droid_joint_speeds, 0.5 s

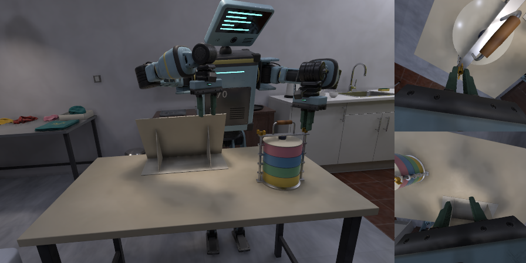R joints 105 31 -79 88 -87 103 35, 503 -163 1130, -1 1 -100, 39 -92 -1, 42. L joints 95 38 -76 90 84 -98 -20, 516 222 1053, 1 -1 -100, -94 -35 0, 14. Torso joints 501. Base. Camera 1266 -240 1287, -96 4 -29, 6 100 -5

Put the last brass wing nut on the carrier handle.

[0.00, 0.00, 0.00, 0.01, 0.00, 0.00, 0.00, 0.62, 0.06, 0.02, -0.08, 0.02, 0.06, 0.05, -1.84, 1.00, -0.001, 0.000, 0.000, 0.000]
